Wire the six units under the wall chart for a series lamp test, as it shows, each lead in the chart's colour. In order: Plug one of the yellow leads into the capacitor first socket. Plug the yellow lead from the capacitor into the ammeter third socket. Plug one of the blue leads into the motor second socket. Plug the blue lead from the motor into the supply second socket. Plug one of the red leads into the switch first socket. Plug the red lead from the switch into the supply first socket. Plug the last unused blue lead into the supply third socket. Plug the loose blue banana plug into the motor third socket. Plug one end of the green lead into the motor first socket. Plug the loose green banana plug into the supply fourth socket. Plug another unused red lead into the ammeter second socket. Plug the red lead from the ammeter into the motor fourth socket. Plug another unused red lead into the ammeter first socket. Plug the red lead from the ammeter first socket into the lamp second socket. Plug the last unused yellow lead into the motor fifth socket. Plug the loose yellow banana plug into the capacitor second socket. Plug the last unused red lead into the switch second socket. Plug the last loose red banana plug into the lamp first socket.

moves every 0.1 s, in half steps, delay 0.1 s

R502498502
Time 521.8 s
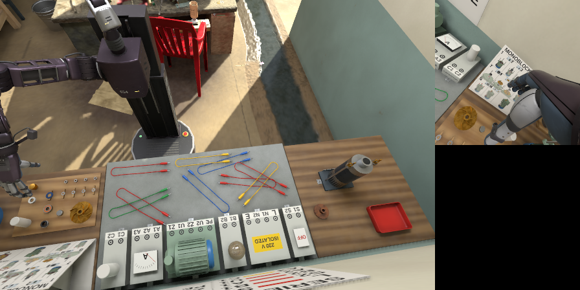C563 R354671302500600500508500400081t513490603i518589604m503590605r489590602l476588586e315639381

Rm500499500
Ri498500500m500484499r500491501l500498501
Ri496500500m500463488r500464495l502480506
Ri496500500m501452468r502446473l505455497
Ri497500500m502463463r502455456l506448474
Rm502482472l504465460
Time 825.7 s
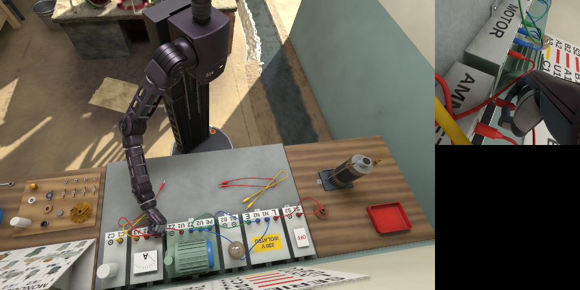C563 R444735264481536409596489475002t513528591i516546592m505538552r491537547l482535543e418688366

R496524502508500500500t505521488i504481486
R494526502508500498500t505523485i505479483
R494528504t506525483i506477481
R492528502506502500500t507526481i506475478
R492526502506502502500t509527481i507474477
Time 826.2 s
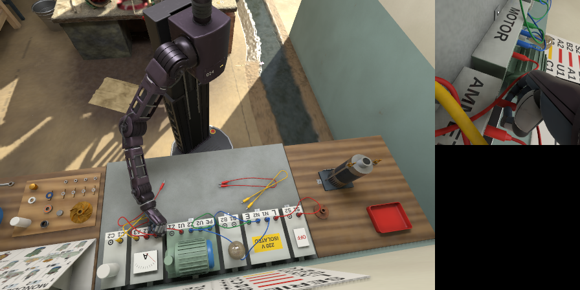C563 R443739264482541411596488475000t510530590i515547593m505538552r491537547l482535543e419687363

Ri507474476
hold
hold
hold
hold
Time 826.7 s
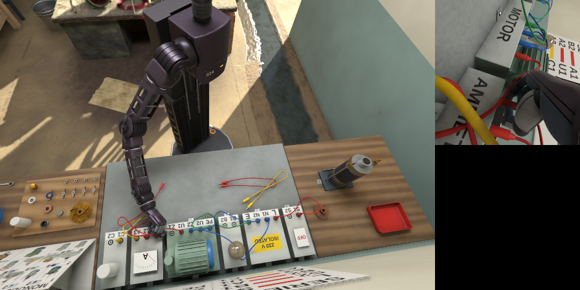C563 R443739264481542411596488474000t510532590i515549592m505538552r491537547l482535543e419687363

R500506502t508522485i506475480m500499501r500499501l500500501
R502498504500500500500t506510494i503488491m500499504r500500502l500500502
R504498504t504492500i499506498m500500506r500497505l501498505
Rt503487500i498514499m500499509r500498504l501498506
R505498512t503484501i498516500r500499503
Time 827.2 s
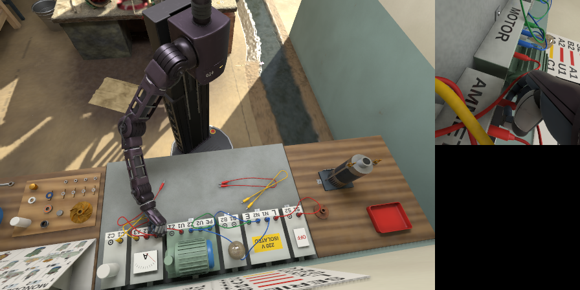C563 R443739264482542411596488474007t513526590i515553591m505537558r492534551l482533547e418687364

R505494516r500500502l500499503
R507494524t500495500i499503500
R507492528r500500502l500500501
R507484530t500501500i500498500
R507476526r500500502
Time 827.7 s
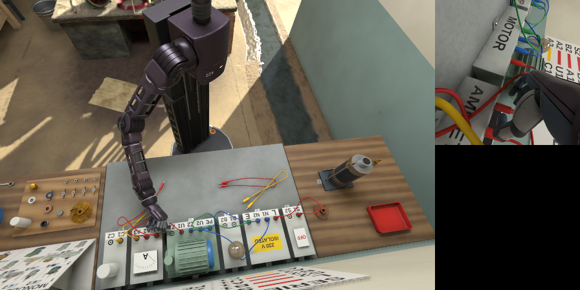C563 R444737270481542411596488474022t514515590i513563592m505536562r492534554l482533550e415688371

R507476520
R505482512
R502490506
R502496502
hold
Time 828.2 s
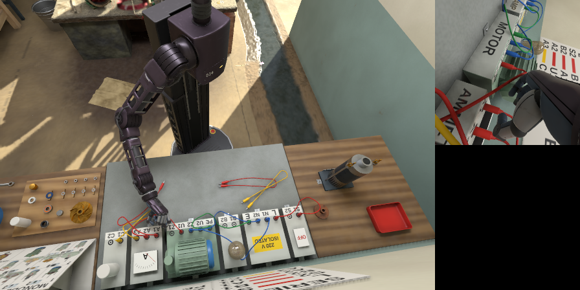C563 R445733273481542411596488474021t514516591i514562592m505536562r492534555l482533550e413687374

hold
R502494508504496496500
R501490518510492490500
R499486532517484479500
R498484548527476471500
R495486564537472466500
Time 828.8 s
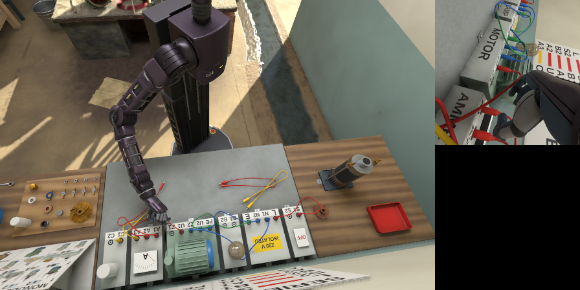C563 R445732276490549413596482479021t514516591i514562592m505536562r492534555l482533550e407681373

R491492572547470466500e454390452
R489502577555472472500e473392439
R487510577559476477500
R487520573563480485500
R489526569566484493500
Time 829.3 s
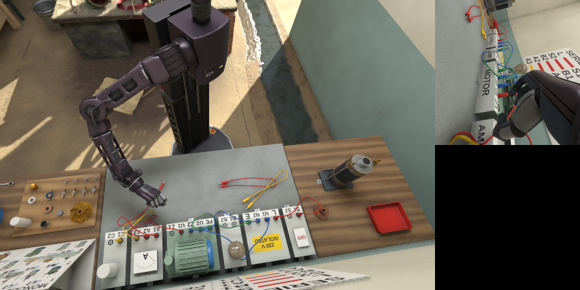C563 R443732295524578442592463489021t514516591i514562592m505536562r492534555l482533550e397655362

R489530561566488501500
R490532552566494507500
R492534540567500513500
R495536532567504517500
R497534522559506519500
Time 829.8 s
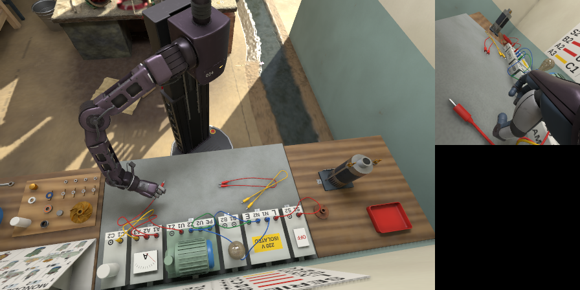C563 R440742313525597502594477475021t514516591i514562592m505536562r492534555l482533550e405650348

R499530516551508520500
R502522508537506516500
R504514502523504513500
R502506502512504507500
hold
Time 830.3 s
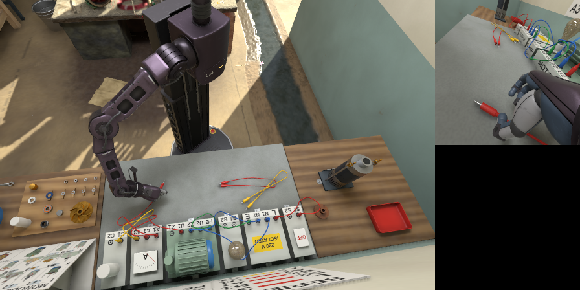C563 R439748316512593535594500466021t514516591i514562592m505536562r492534555l482533550e409656346

R502498502500500500500
hold
hold
R504508510500502498500t500505500i500495500
R507518520
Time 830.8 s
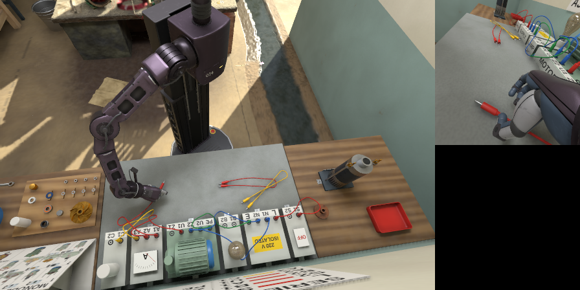C563 R439748316512593535594501466021t514516591i514562592m505536562r492534555l482533550e409656346

R507528526500504500500
R507530524498504500500i501495500
R505526516t501502500i501495500
R502520510t500498500i501495500
R502512504t500496500i501495500
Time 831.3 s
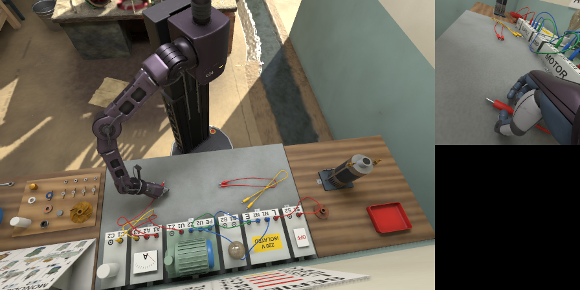C563 R440755321514593534593500463011t514521591i515554592m505536562r492534555l482533550e409661349

R502506502i500495500
R502502500i500495500
Ri500495500
Ri501495500
Ri501495500
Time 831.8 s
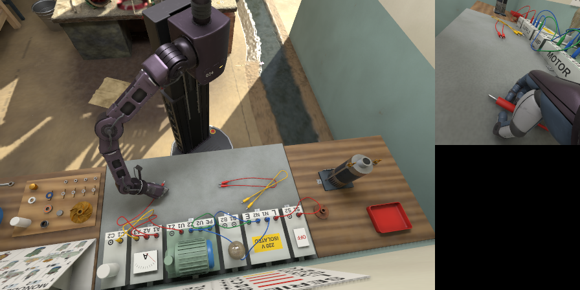C563 R440757321514593534593500463012t514518590i515547592m505536562r492534555l482533550e409662349

Rt500503500i501498499
Rt501513496i502490493m500500498r500500499l500500499
Rt502523491i504483486m500500497r500500498l501500498
R502500502t502524488i504481484
Rt502517492i504484488m500500497r500500498l501500498
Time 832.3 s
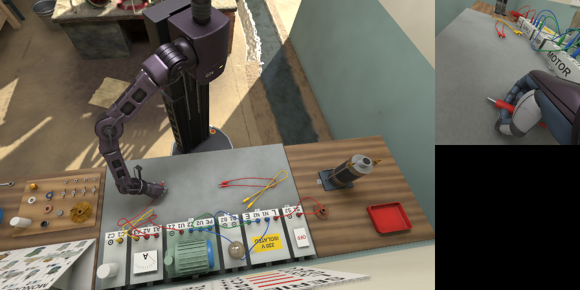C563 R440757321514593534593500463003t514524590i516543591m505536560r492534554l482533549e409662349

Rt502518491i504481485m500500497r500500498l501500498
Rt502520489i505479482r500500498
Rt503523485i506476477m500500497r500500498l500500498
R502498502t503524484i506476476r500500498l500500498
R504494502m500500497r500500498
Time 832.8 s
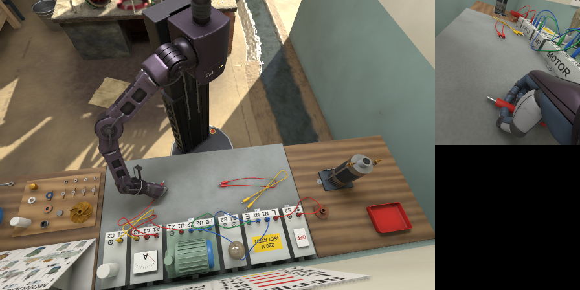C563 R440757321514593534593500463002t514526590i516544592m505536557r492534551l483533547e409662349

R504482502i507475475r500500498l500500498
R502468500
R502446500494500500500t504522484i507475474m500501499r500501498l500501499
R506424498490498502500
R516408497484496505500
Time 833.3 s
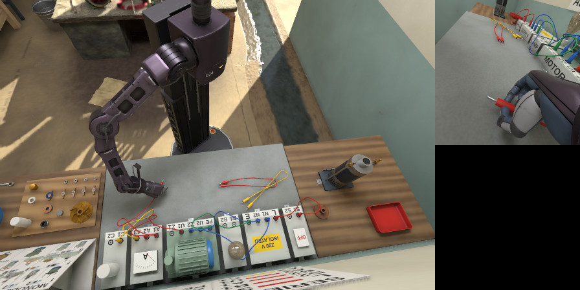C563 R440748321514594532593499464001t514527591i516545592m505537554r492534548l482533544e406648346

R524404495480494507500
R534404491476492509500m500501499r499501499l500501499e548370454
R541402480470492509500
R551410474468492509500
R563422471466492509500
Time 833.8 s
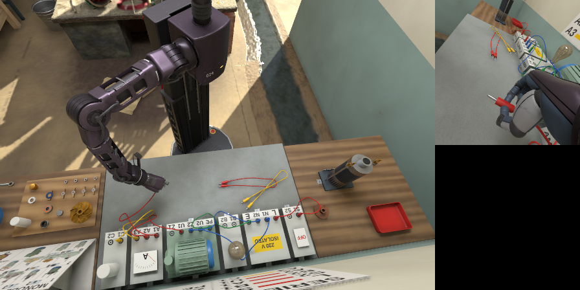C563 R448724317505599511595499470002t515527590i516545592m505538552r491536547l482535543e415616337

R575438467464490510500
R584450460464490510500
R590468454464490510500
R594482450462490510500
R596494450460490510500
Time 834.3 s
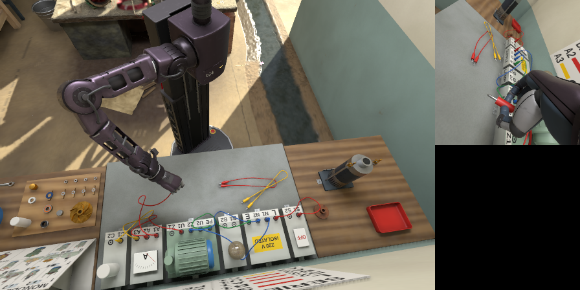C563 R467711306496598480598499478002t515527590i516545592m505538552r491536547l482535543e409620342

R596502448460492508500
R596510446460494508500t501522485i507475473r500501500
R594518446460494508500
R594528448456494508500
R590536448454496508500
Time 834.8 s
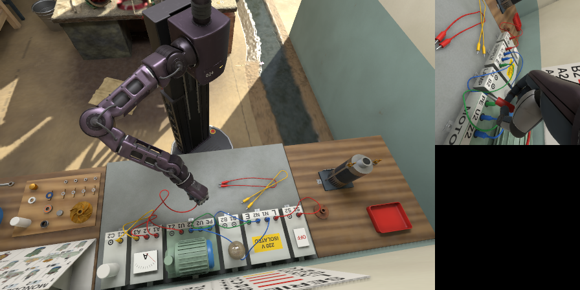C563 R492713291492585447599500486002t514527590i516545592m505538552r491536547l482535543e417651337

R584544448450496508500
R578550451446496506500
R568552455444498504500
R552552464448500504500
R533544477458500504500
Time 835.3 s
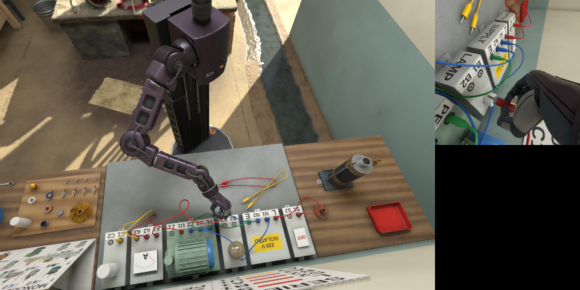C563 R512722277490553416599500488002t514527590i516545592m505538552r491536547l482535543e436680342

R518532489470500503500
R504520498482500503500
R500510502
hold
hold
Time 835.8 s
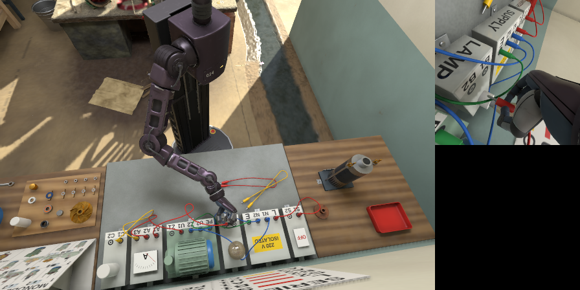C563 R515727274489536407599499488002t514527590i516545592m505538552r491536547l482535543e442688347

hold
hold
hold
hold
R498498502
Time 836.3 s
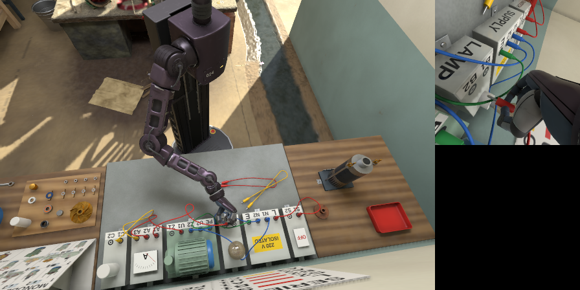C563 R515728274489536407599499488002t514527590i516545592m505538552r491536547l482535543e442688347

hold
hold
hold
hold
R500502510498500500500t502521486i507474472
R499504518
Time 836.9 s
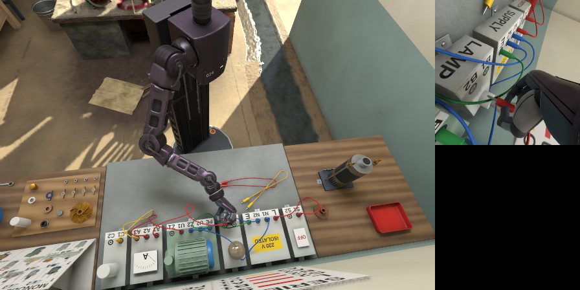C563 R515728274489536407599499488002t514527590i516545592m505538552r491536547l482535543e441688347

R499510522
R499518516498502498500e500510510
R500524508e508512510
R502524500e512512509
R502516492
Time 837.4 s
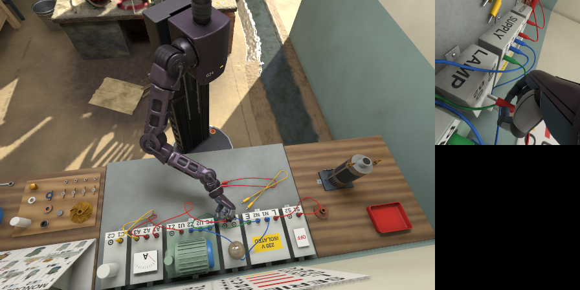C563 R515732277489535407599498487002t514527590i516545592m505538552r491536547l482535543e442691350

R503508486
R503500486
R503498488
R502502492
R502506498
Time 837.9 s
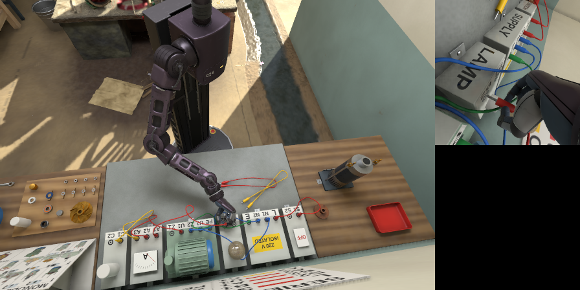C563 R515733274489535407599498487002t514527590i516545592m505538552r491536547l482535543e445691350

R502506502
R502504500
R500504500
hold
hold
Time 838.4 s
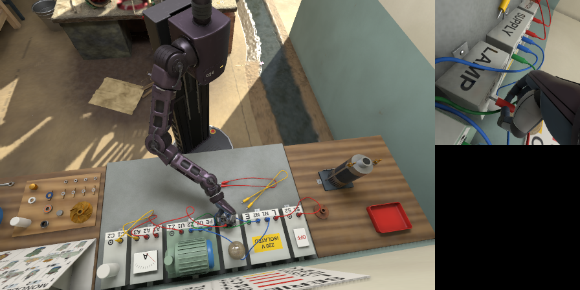C563 R515735273489535407599498487002t514527590i516545592m505538552r491536547l482535543e446692350

hold
hold
hold
R500502504i507474471
R500506506
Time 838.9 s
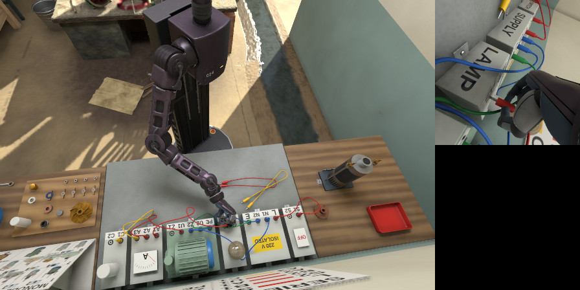C563 R515735273489535407599498487002t514527590i516545592m505538552r491536547l482535543e446692350

R498512506502500502500
R496518506504500502500
R494524504504500500500
R492526502504500500500t504520488
R490528504
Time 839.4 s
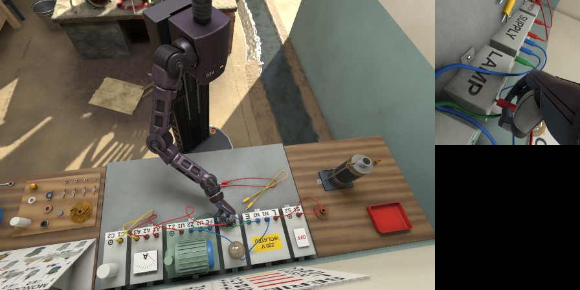C563 R515738274489536408599497487002t512528590i516546592m505538552r491536547l482535543e447693351

R490530504504500502500
Rt506522485i507474476
hold
R492518504t507523484i507472475
hold
hold
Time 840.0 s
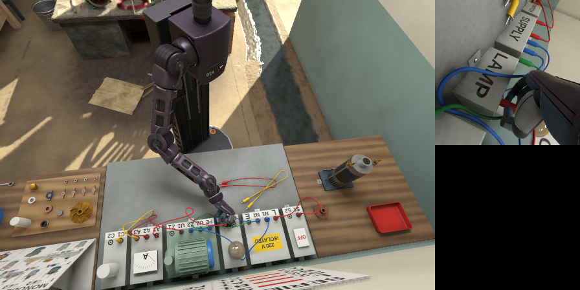C563 R514740274489537408599497487001t510530589i515547592m505538552r491536547l482535543e447694352

hold
R498508504500500502500t504512493i504483489
R502500504t500499500i500499500
Rt500498500i500502500
R500500502t500496500i500504500
R502500506498500500500t501491500i499511499m500499502r500500501l500500501
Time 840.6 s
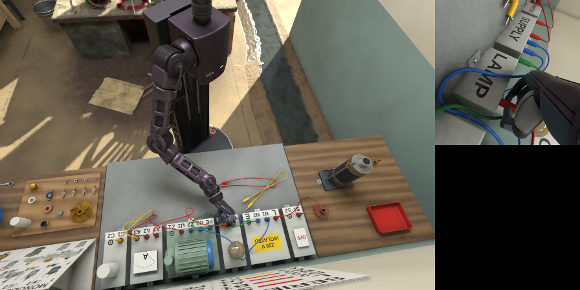C563 R514740274489538408599498487005t510527589i515550593m505538552r491536547l482535543e447694352

R502496510t501486501i498516498m500498506r500498505l501498502
R503494520t502491501i498513498m500498506r500499503l500498504
R503490528500502498500t502496501i499505499m500499506r500498505l500499503
R502482540500510494500t502500500m500500505r500499504l500500502
R498468552499520488500l501500501
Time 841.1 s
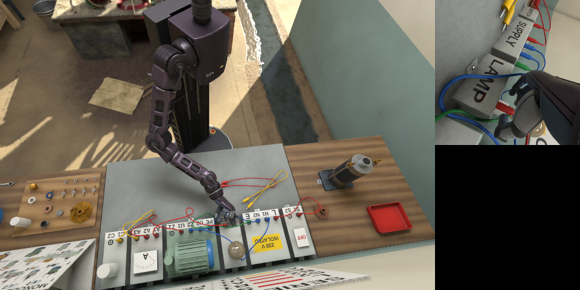C563 R515738280487537408599496484021t513516590i513563591m505536560r491534553l482533547e444695354

R491452566499534482500t501500500l501500501
R479440575503546478500r500500502l500500501
R465438574511556477500l500500501
R457444568519560479500r500500501l500500501
R454456556527560483500l500500501e533534561
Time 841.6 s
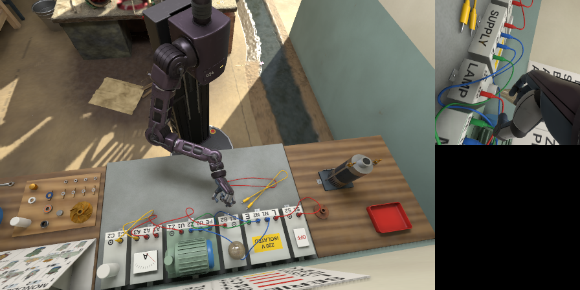C563 R507724298460549423582482446021t513516590i514563591m505536562r491534556l482533548e443701367

R456468544533556487500l500500501e557538572
R463480532536550490500l500500501e579536573
R475490521534542493500l501500501e603530574
R486496511528530495500e603520562
R494502504520518497500e580508543
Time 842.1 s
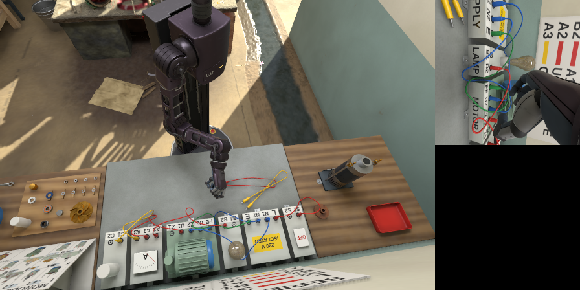C563 R498720306442571460553496415021t513516590i514563591m505536562r491534556l482533550e462709384

R498502502
hold
R500500502500502500500
hold
hold
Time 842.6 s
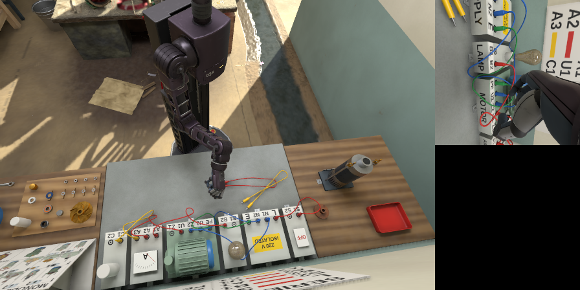C563 R497721306441573466549500413021t513516590i514563591m505536562r491534556l482533550e468709387

hold
hold
R502500500
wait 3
B502503500
B509512500
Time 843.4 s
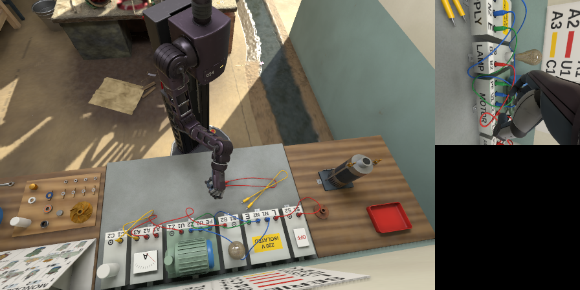C563 R498721306441573466549500413021t513516590i514563591m505536562r491534556l482533550e468709387

R504498502 B517524500
B525536500
B531543501
B533546501
B533547500
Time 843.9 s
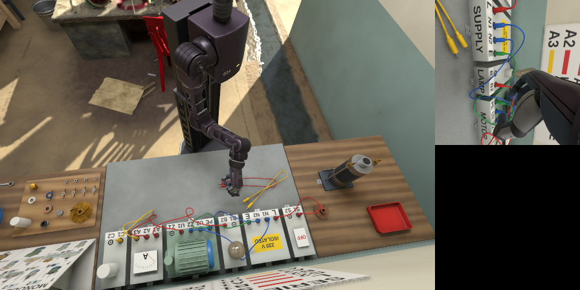C563 R522721310441573466550500413021t513516590i514563591m505536562r491534556l482533550e492709390

B530542500
B525534500
B516523501
B507511500
hold
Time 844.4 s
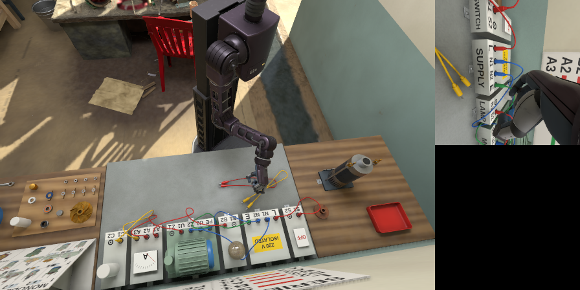C563 R542721312440573466550500413021t513516590i514563591m505536562r491534556l482533550e511709392

hold
hold
hold
hold
hold
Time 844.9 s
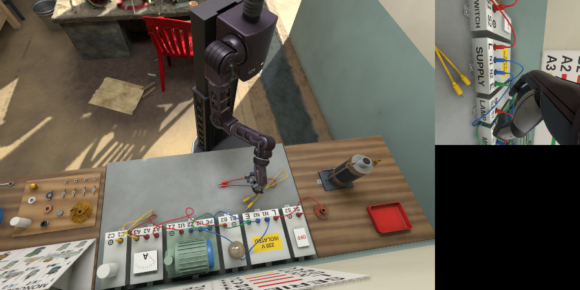C563 R541721312441573466550500413021t513516590i514563591m505536562r491534556l482533550e511709392

hold
hold
hold
hold
R502512498e510500508
R504528492500502500500
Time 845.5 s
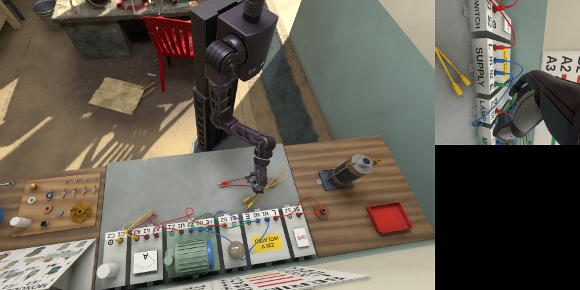C563 R541721312441573466550500413021t513516590i514563591m505536562r491534556l482533550e511709393

R503554486500504500500
R503574478500506500500
R503588478500506500500
R505584480500504500500
R503564488500504500500
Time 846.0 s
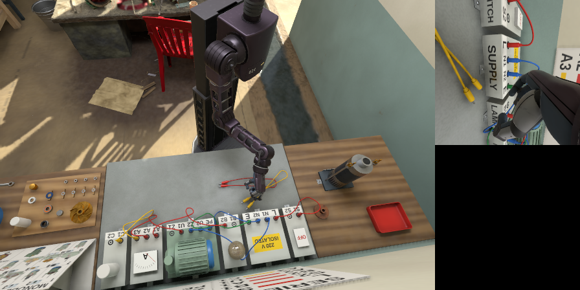C563 R541738307439573469546500411021t513516590i514563591m505536562r491534556l482533550e513709391

R504542494e495498486
R502520500e491498488
hold
R500500502
hold
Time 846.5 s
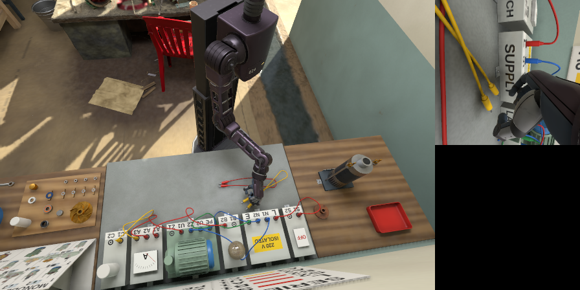C563 R541746306439573470544500410021t513516590i514563591m505536562r491534556l482533550e513708389

hold
R492504496496496496500t501512500i501489500
R484512491492494494500e460502494
R475518487488490491500t501508500i501493500e441500487
R471522485485488489500t501504498i501496498m500500499r500500499e433496485
R473524485486490491500t500496500i500497500m500500501r501500500e441494485
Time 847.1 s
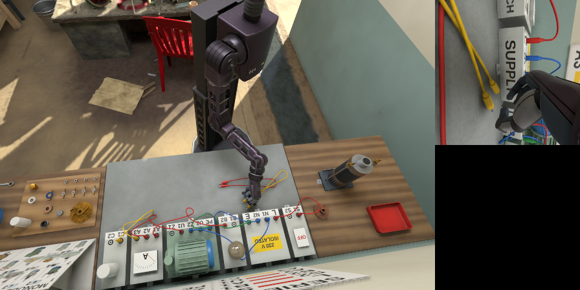C563 R538749303444574462549492413006t514526590i515554591m505536562r491534556l482533550e502708387

R479524489490492492500t500501499i500497499r500500499e460496490
R488520495494496496500t500507496i502487494m500500499r500500498l500500499e480498497
R496518500t500501501i500499501m500501500r499500500l500500501
R502514502t500503500i500497500l500500501
R502512502t501511496i501494497m500500498r500500499l500500499
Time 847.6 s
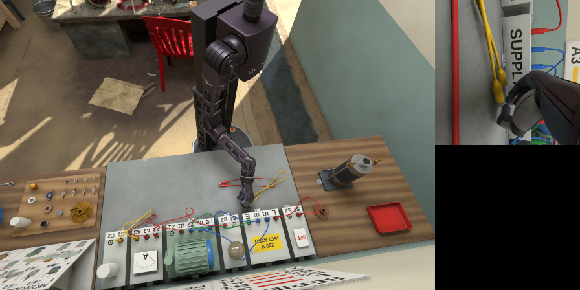C563 R534754301449573455552484416000t515529589i516546589m506537562r491534555l482533550e498708386

Rt500500501i499504502m500500501r500500501l501500500
Rl501500500
Rt500495502i499507503r500500501l500500501
Ri500503501
hold
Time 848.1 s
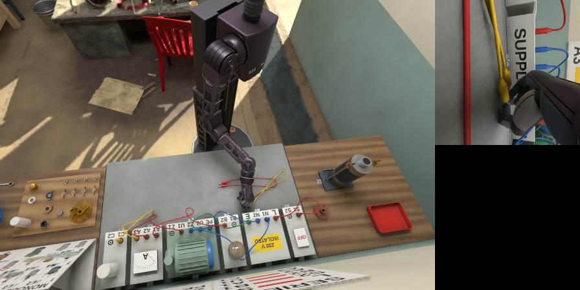C563 R534755301449573455552484416002t514529590i515551592m506537563r491534556l482533550e498708386

Rt500497501
hold
hold
Rt500504501i500495500
hold
